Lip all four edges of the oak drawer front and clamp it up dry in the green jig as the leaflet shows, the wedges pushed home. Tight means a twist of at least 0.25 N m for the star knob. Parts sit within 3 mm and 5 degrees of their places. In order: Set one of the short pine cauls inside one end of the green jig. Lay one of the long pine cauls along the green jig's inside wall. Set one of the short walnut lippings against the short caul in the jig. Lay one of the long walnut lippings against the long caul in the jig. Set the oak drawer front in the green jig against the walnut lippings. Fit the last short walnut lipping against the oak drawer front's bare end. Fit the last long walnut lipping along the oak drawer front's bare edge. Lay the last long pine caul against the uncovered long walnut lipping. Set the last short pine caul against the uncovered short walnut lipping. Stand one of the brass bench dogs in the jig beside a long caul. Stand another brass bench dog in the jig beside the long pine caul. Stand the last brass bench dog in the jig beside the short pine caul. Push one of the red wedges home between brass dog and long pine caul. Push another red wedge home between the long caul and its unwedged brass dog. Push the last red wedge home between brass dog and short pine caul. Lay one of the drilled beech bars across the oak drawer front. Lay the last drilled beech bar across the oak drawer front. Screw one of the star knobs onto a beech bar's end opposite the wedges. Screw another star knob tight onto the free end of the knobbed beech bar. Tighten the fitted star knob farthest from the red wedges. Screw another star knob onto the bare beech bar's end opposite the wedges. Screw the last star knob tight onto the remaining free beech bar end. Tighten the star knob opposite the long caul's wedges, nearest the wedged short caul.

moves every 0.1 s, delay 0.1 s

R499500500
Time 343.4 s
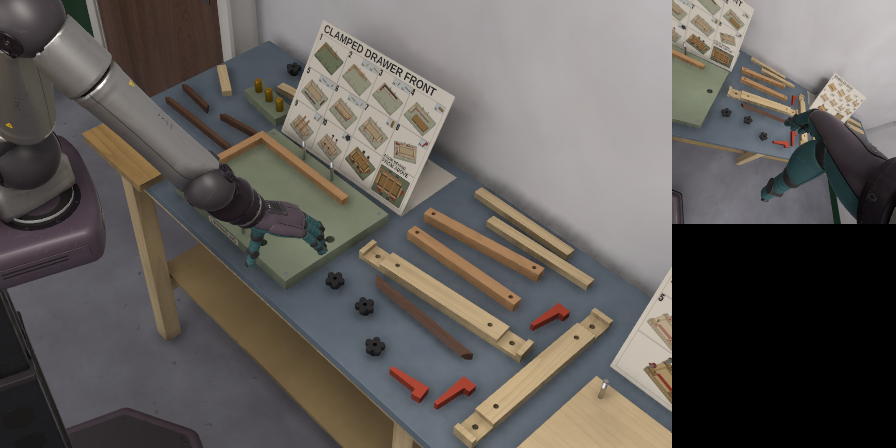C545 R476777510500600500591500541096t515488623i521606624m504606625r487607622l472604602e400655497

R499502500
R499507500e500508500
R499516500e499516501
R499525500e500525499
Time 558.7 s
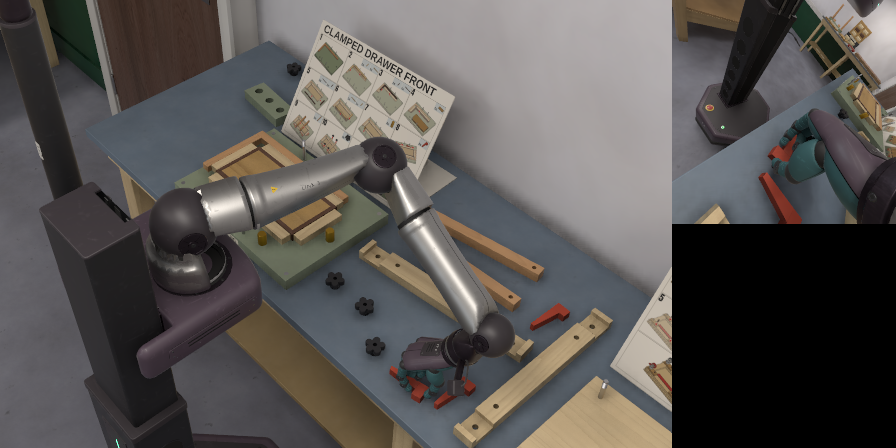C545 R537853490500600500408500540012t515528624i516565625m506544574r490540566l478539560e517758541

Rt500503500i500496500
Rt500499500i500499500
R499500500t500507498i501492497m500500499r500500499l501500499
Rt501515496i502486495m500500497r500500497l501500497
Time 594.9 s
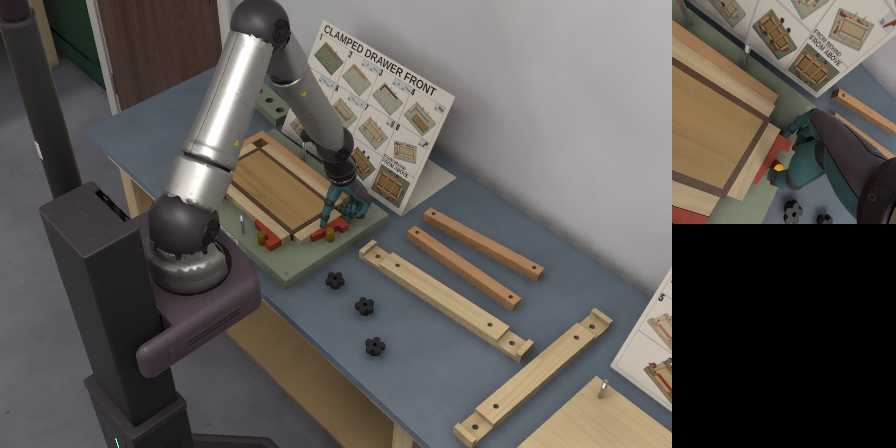C545 R498844594467590473571543557037t515511624i515582625m507544574r490540566l478539559e467705570

R491499491l501500500
R494499494
hold
R501500500
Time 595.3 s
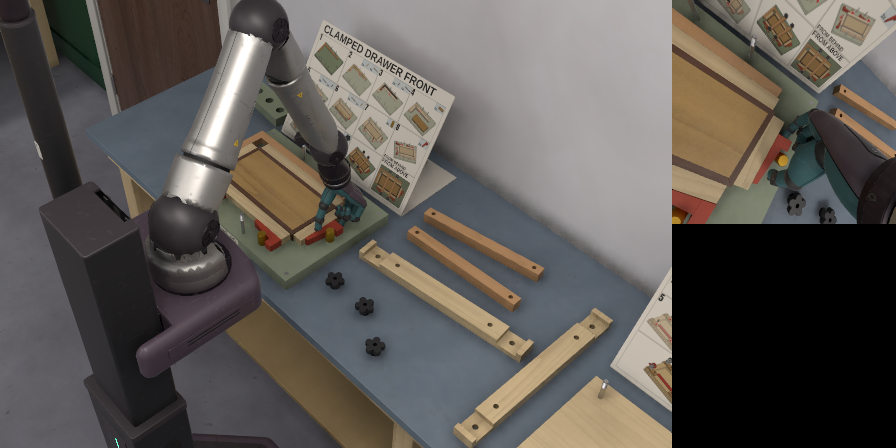C545 R496844592467591473571542557037t515511625i515582625m507544574r490541566l479539559e467704568

R504500502
hold
hold
hold
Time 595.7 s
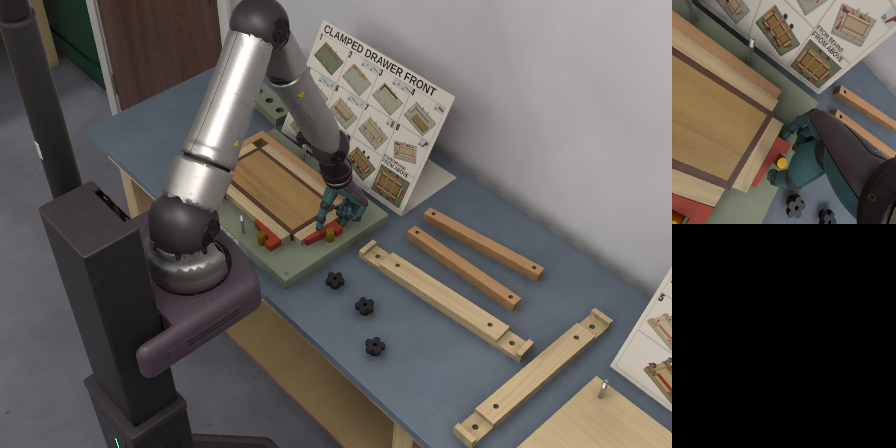C545 R496844593467590473570543557037t515511625i515582625m507544574r490541566l479539559e467704569

hold
R502491501
R505482502
R513471499501499498500
R520466493503498497500
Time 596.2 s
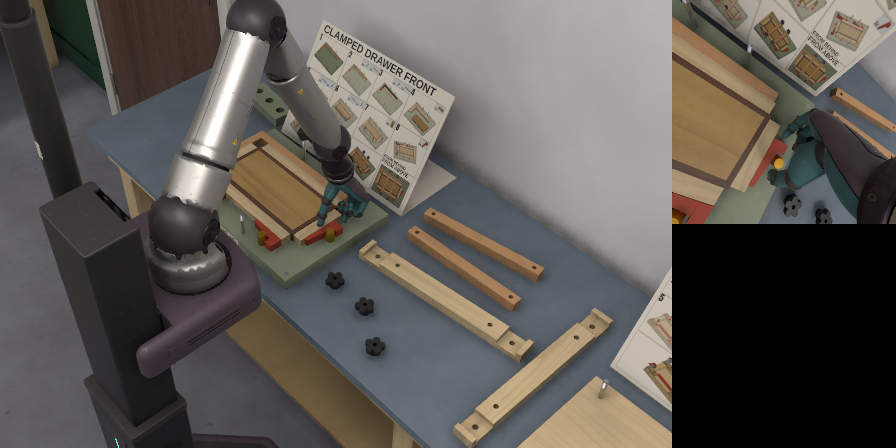C545 R498841593467591473570543557037t515511625i515582625m507544574r490541566l479539559e466703568

R530466487504498496500
R535470483505498495500
R533477484504498495500
R525483488503498496500
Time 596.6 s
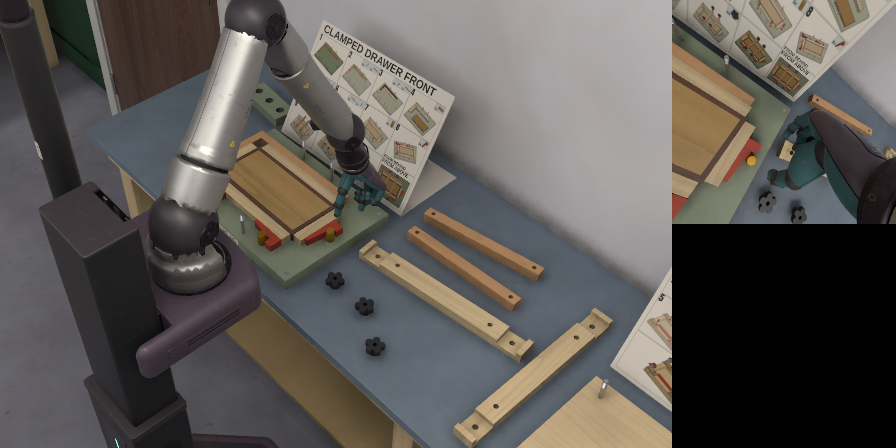C545 R508830590472593477571536560037t515511625i515582625m507544574r490541566l479539559e467696560

R515490492
hold
hold
R500499499
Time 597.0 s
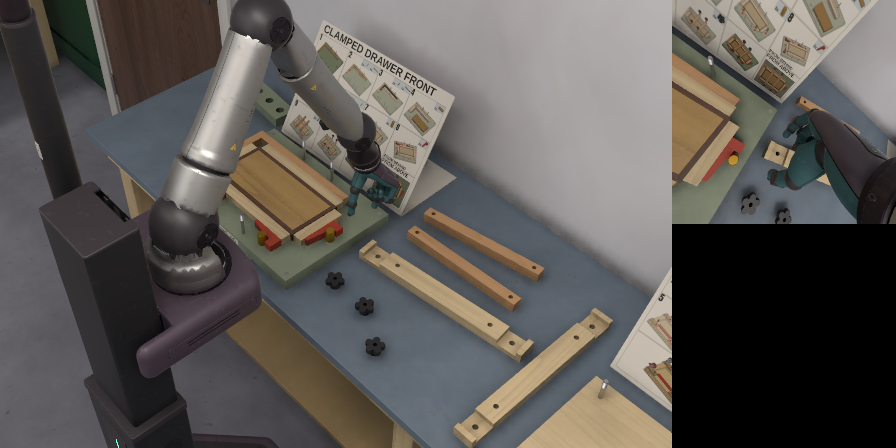C545 R513827587475594478571533562037t515511625i515582625m507544574r490541566l479539559e469693554

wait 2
Rt500498500i500504501m499500504r500499501
Rt500491501i502511501m498505523r500497512l501498505
Rt500483500i504515501m498528544r498508537l501500525
Rt500481498i504517498m500552543r497540553l497523545
Rt500486498i502510498m500550526r496565540l490556539
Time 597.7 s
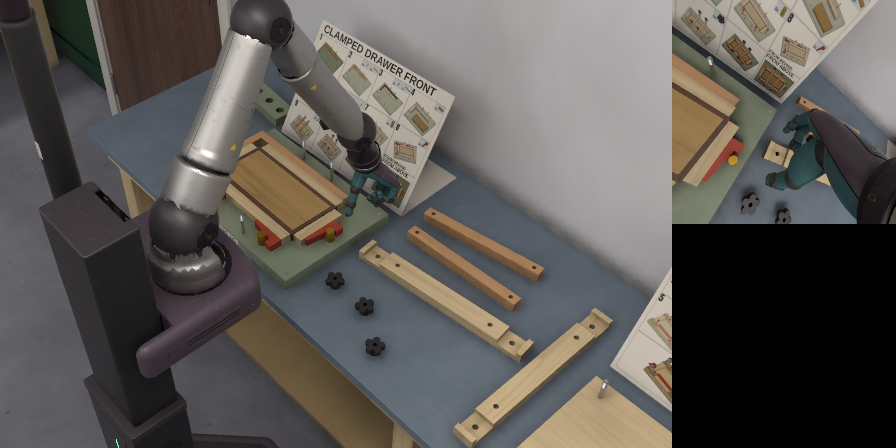C545 R513827587475594478571533562056t515501625i519596626m505548600r490538583l481536569e469693554

Rm499532507r498549517l492558517
Rm499517500r501524500l496539496
Rr501512498l501516494
Ri501501500l501507496
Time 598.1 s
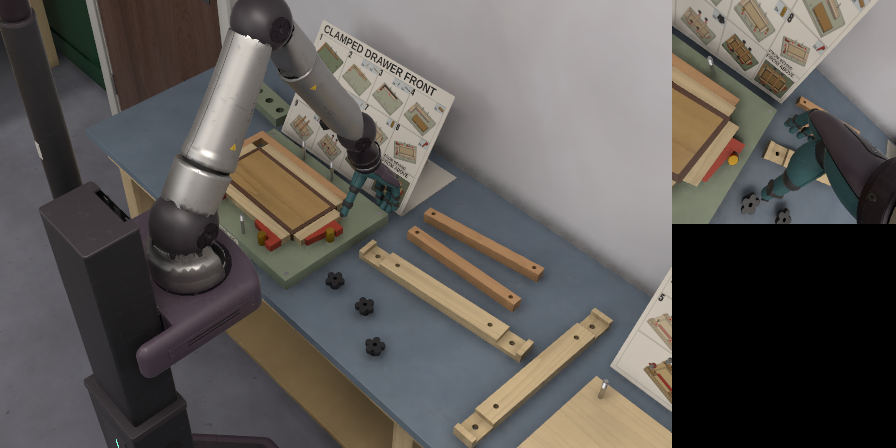C545 R513827587475594478571533562096t515488623i520605624m505602626r487598623l471597606e469693554

Rr500505499
R502499498t500511501i500495501m500495499r500495499l500496502
R511497495502499498500t500517502i500485501m500488500r500488499l500492504
R522494491503498497500t500515501i500486501m500488500r500489500
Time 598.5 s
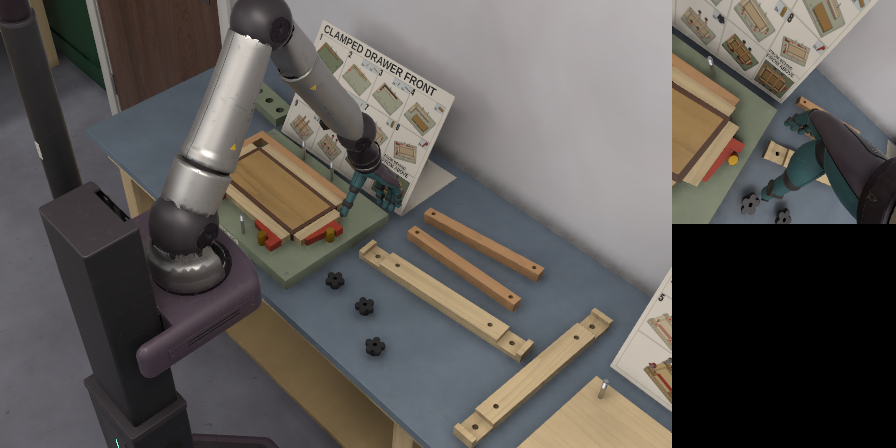C545 R513827587475594478571533562096t515491623i521604625m504605625r487605622l472603603e469693554

R537491486505498495500t500513500i500489500m500488500r500488500l500495502
R548489483506497493500t500511500i500489500m500488500r500488500l500488503
R554488480507497492500t500511500i500489500m500488500r500488500l500487503
R556489480508496492500t500504500i500491500m500489500r500490500
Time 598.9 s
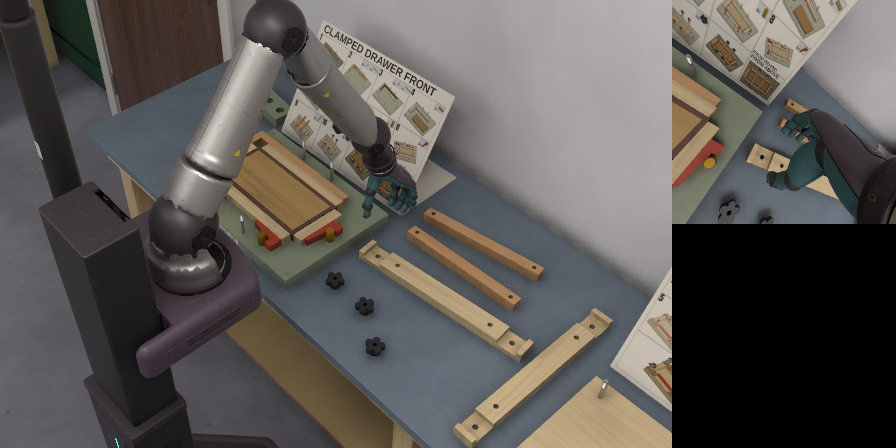C545 R524824584480596482571526565063t515510624i521586626m504588625r487588622l472592608e477693547

R556492479508496492500t500503500m500495500r500495500l501494500
R556496480508496493500t500499500i500499500m499500500r500497500
R554504481507497493500t501507499i500496499m500499499l500498500
R550512482507497493500t500502500i500498500m500498500
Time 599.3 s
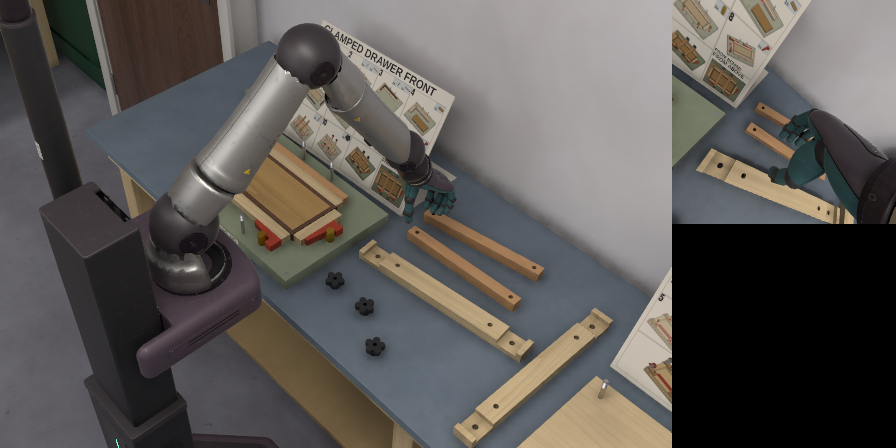C545 R544822578490599490570514570049t515515625i521578626m504579625r487579622l473580609e490695530

R544524484507498494500t501510499i500494500m500496500
R537533486506498495500t500498500i500502500m500499500
R527541489504498496500
R518544493503499497500m500501500
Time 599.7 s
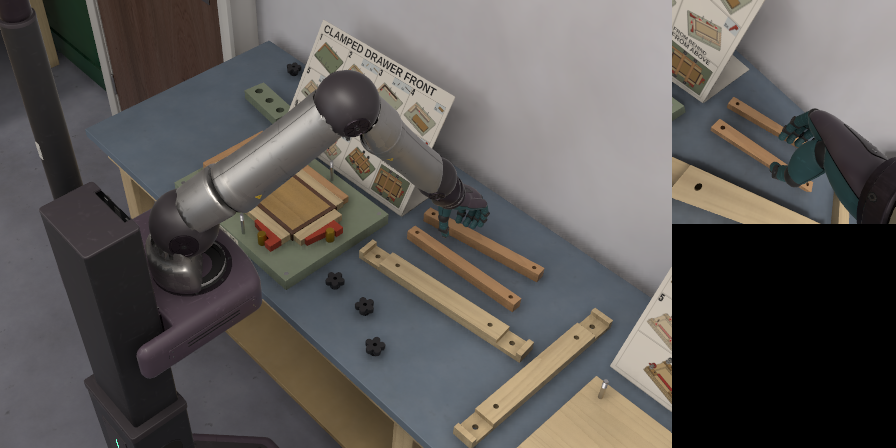C545 R561829572497600497568504573039t516521624i521574625m504576625r487578622l472580609e504707515

R510541496
R504534498
R500521499
R499510499
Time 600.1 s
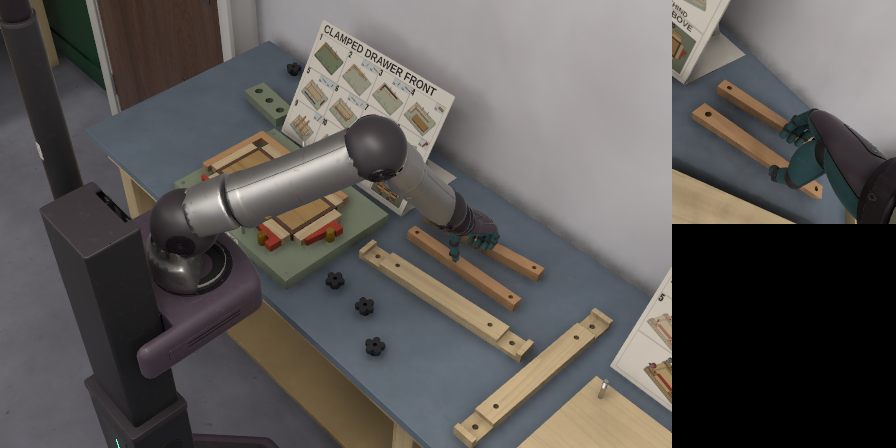C545 R566843571500600500567500574046t515517624i521577625m504577625r487578622l472580609e514721508

hold
hold
R499499500
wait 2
R498499500
R498499501
hold
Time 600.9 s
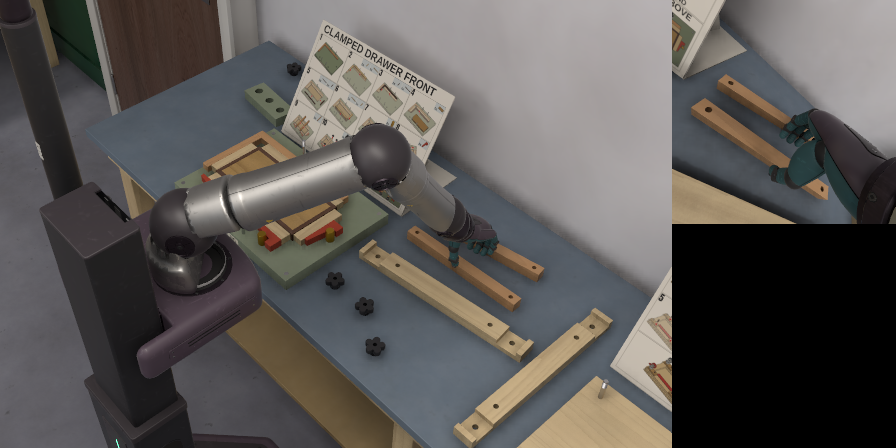C545 R566846571500600500567500574046t515517624i521577625m504577625r487578622l472580609e515724508

hold
hold
R499505499500499500500t500505500i500495500m500495500r500495500l500496500
R499511498
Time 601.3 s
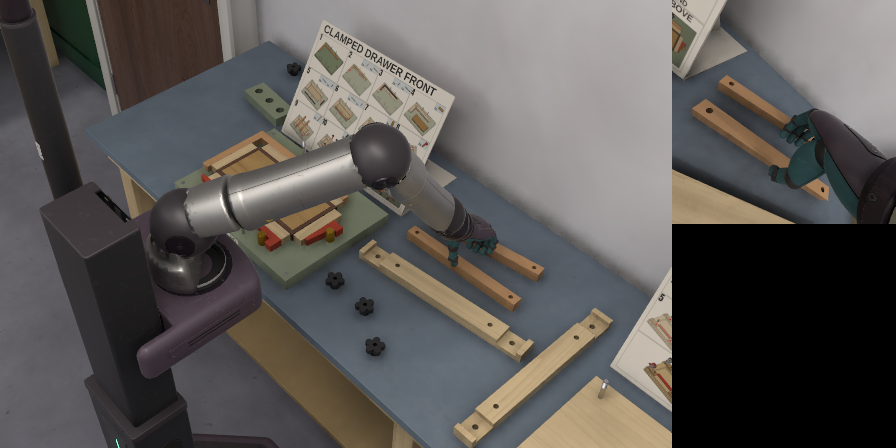C545 R566846571500600500567500574046t515517624i521577625m504577625r487578622l472580609e515723508

R499518498t500505500i500495500m500495500r500495500l500496500
R499520499t500504500i500496500m500496500r500495500l500496500
R499518500i500496500m500496500r500495500l500495500
R498514500t500503500i500496500m500496500r500495500l500495500
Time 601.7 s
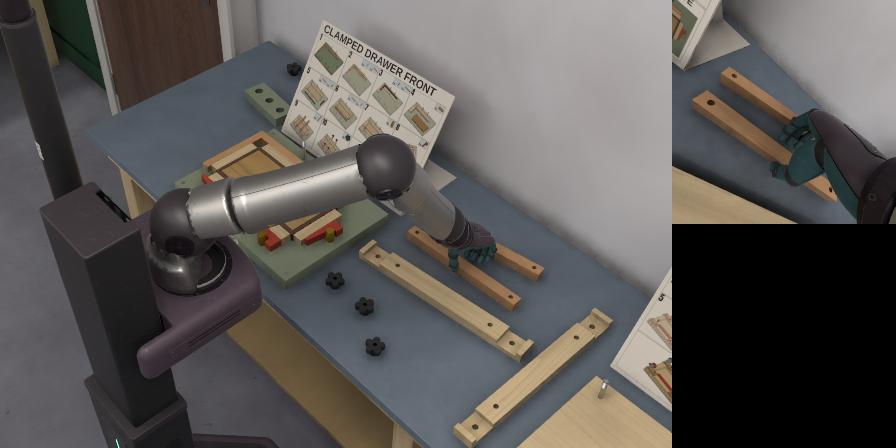C545 R566852571499600500567500574033t515523624i521570625m504570625r487571622l472574609e517728507

R499508500t500503500i500496500m500496500r500495500l500495500
Rt500504500i500496500m500496500r500495500l500495500
Rt500504500i500496500m500496500r500495500l501495500
Rt500504500i500498500m500495500r500495500l501494500
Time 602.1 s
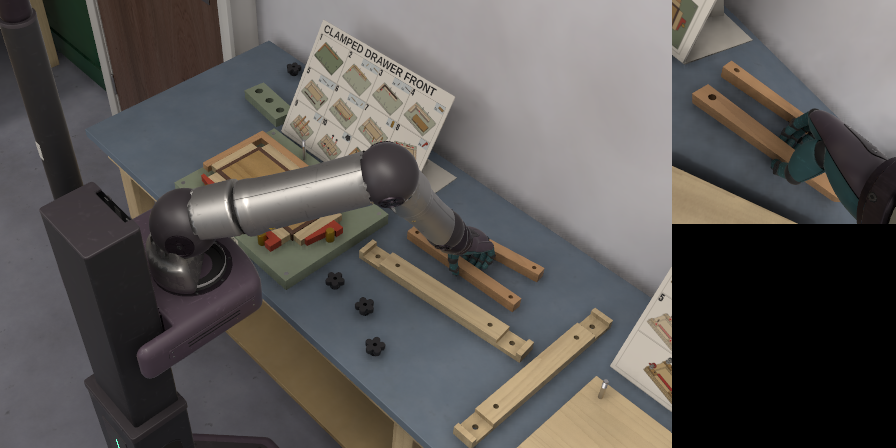C545 R566855571500600500567500574024t515526624i521566625m504565625r487564622l472567609e518732507

Rt500499500i500501500m500495500r500495500l500494500
Rt500503500i500498500m500500499r500499500l500497500
Rt500511498i500495499m500500499r500498499
Rt501518495i500491498m500498499r500498499
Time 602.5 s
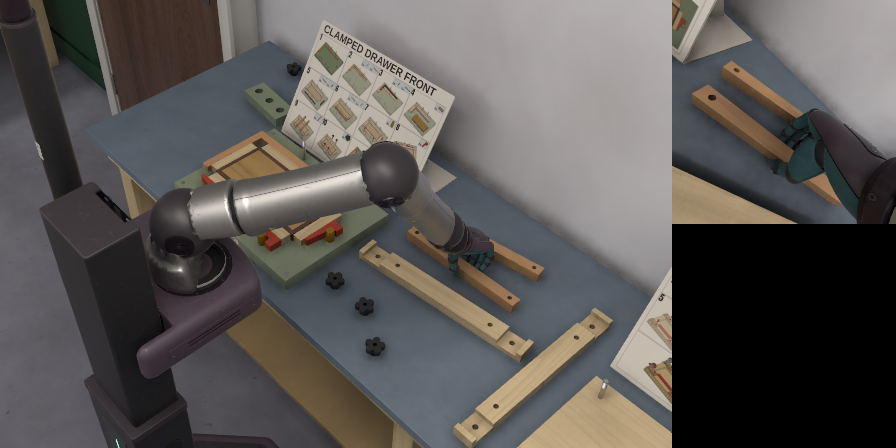C545 R566855571500600500567500574023t516526625i521565625m504563625r487561622l472561609e518732507

Rt501518495m500496499
R499497500t501518495i499490497m500494499l500498500
R499486500i499489497r501497499
R498472500500499499500
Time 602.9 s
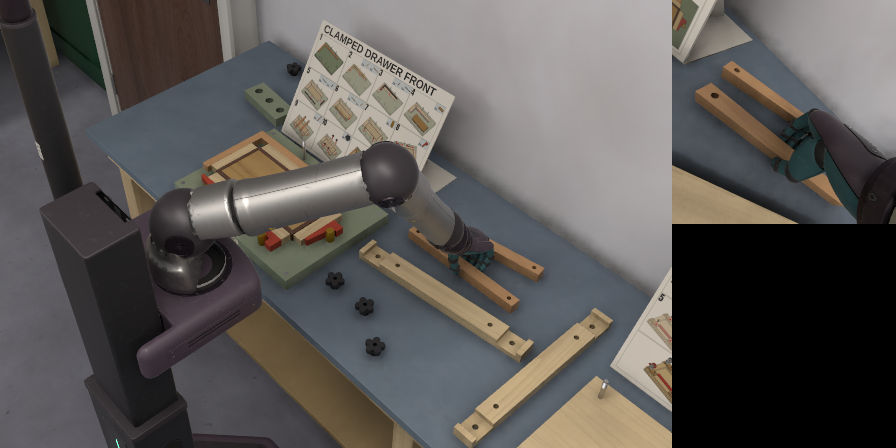C545 R566854571500600500567500574020t516529624i521564626m504563625r487561622l472560609e518732507

R494457502500498499500m501495498
R488450505500496500500
R478449512500492500500
R467455518500487500500
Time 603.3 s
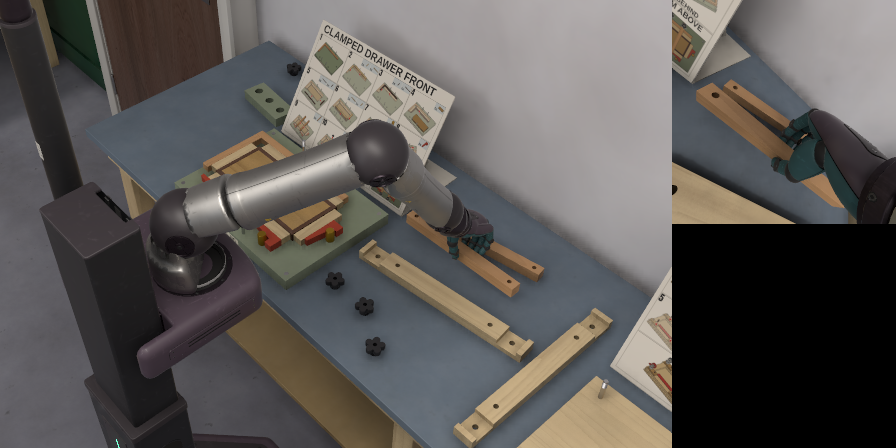C545 R564841572500600500564500576020t516529625i521564626m504563625r488561622l472559609e514721507

R456466524500483500500
R449477528500480500500
R444486531500478501500
R441490532500477500500
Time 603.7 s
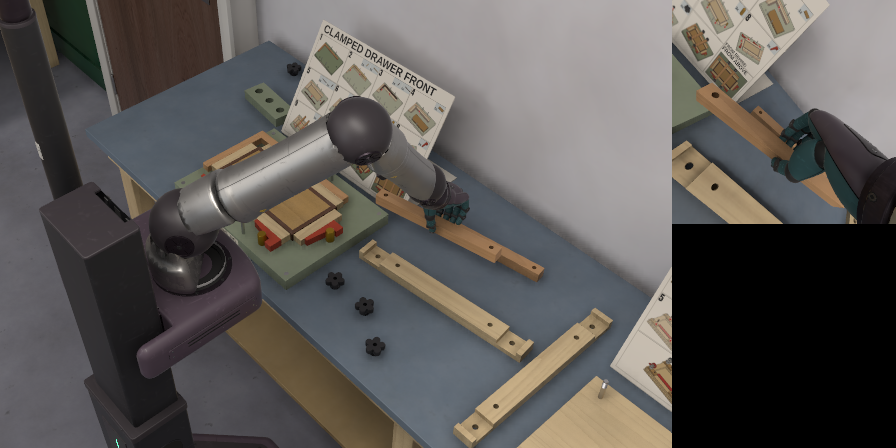C545 R549829580501600500548500588020t516529625i521564626m504563625r488561622l472559609e507710507

R440492532501476500500
R440493532501476500500
R441493532500476501500e498497517
R441493533500477501500e496496522
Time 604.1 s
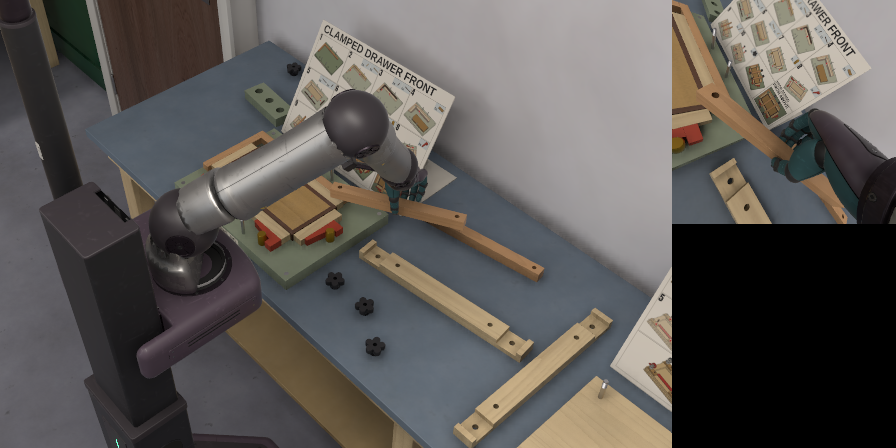C545 R528827592501600500521500598020t516528625i521564626m504563625r488561622l472559609e506708509

R441493533500477500500t499517495e496496525
R440494532500477500500e496498525
R440493532500477500500e496499527
R440493532500477501500e495500530
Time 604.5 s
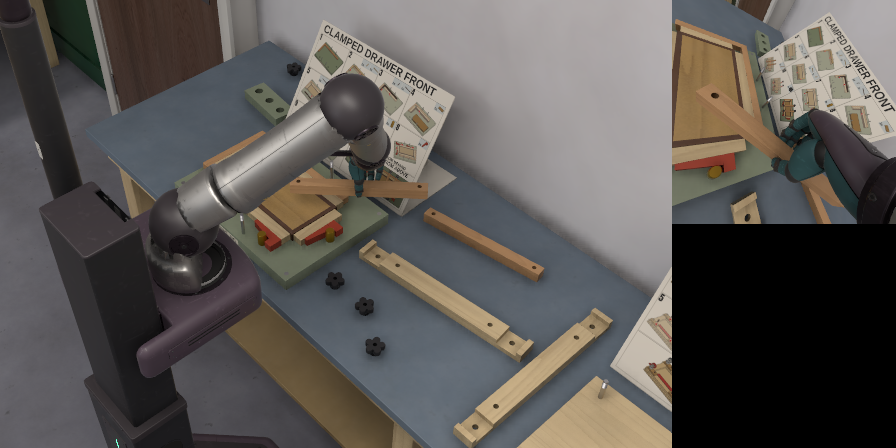C545 R508825603501600500493500600020t516528625i521564626m504563625r488561622l472559609e504707517

R441493532500477501500e494500532
R441493532501476500500e492501534
R441493532501476500500e491503535
R441493532501477500500
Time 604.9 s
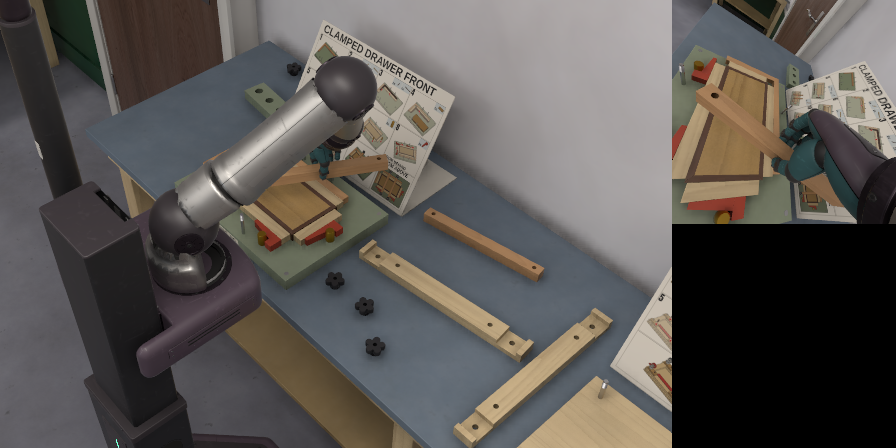C545 R488823615500600500465500594020t516528625i521564626m504563625r488561622l472559609e502707528

R441493532500477500500
R442496531500477500500
R445504529500478500500
R451514526500481501500
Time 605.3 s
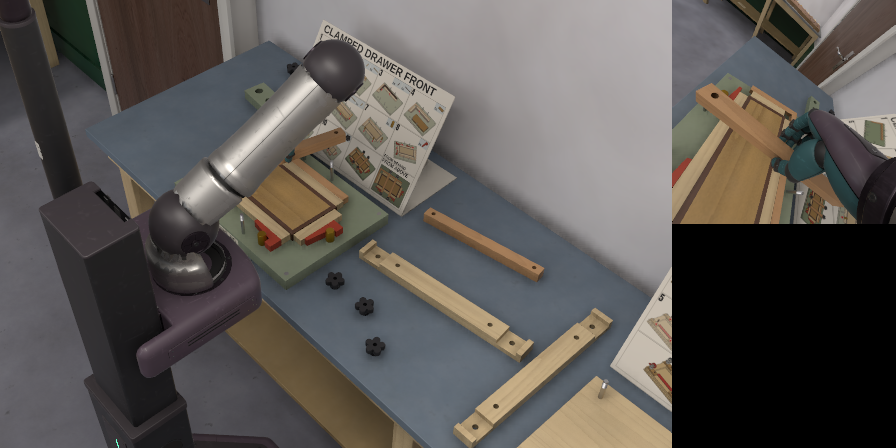C545 R467821626500600500441500580020t516528625i521564626m504563625r488561622l472559609e498708541

R464523518500486501500
R479527510
R491520503501497500500
R497510500501499500500
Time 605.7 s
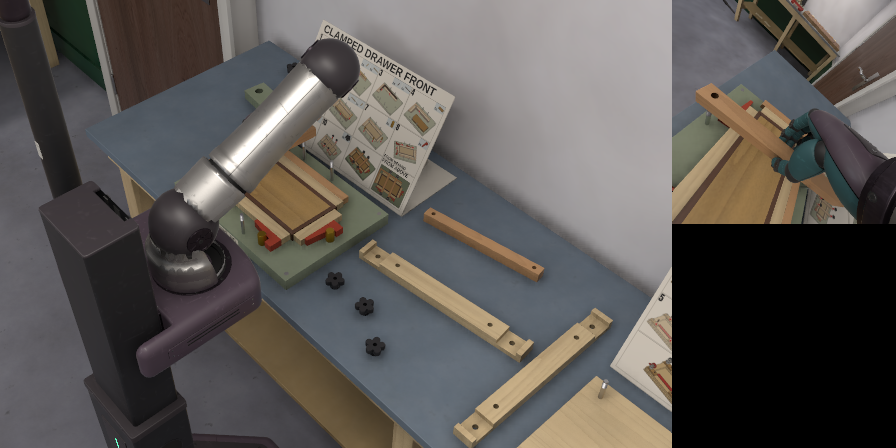C545 R456829633500600500429500570020t516528625i521564626m504563625r488561622l472559609e496716554

hold
hold
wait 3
R501498498
hold
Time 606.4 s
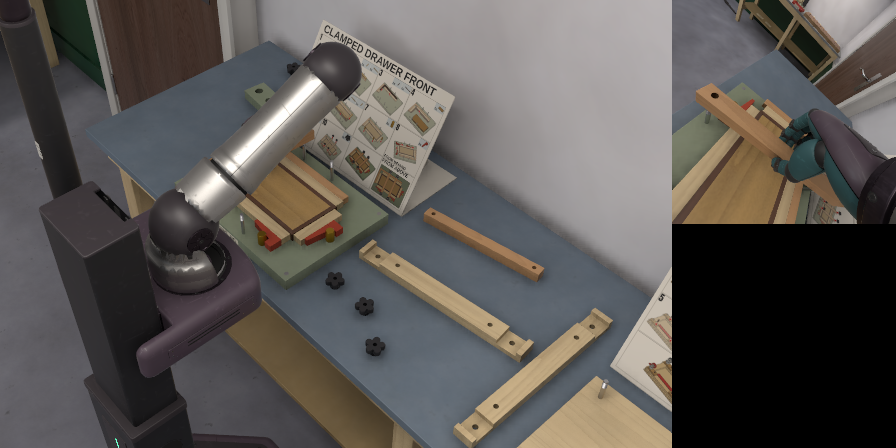C545 R455831633500600500428500570020t516528625i521564626m504563625r488561622l472559609e497718555

R501498498
hold
R500499498
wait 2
R500499499500499500500
R499500499500498500500
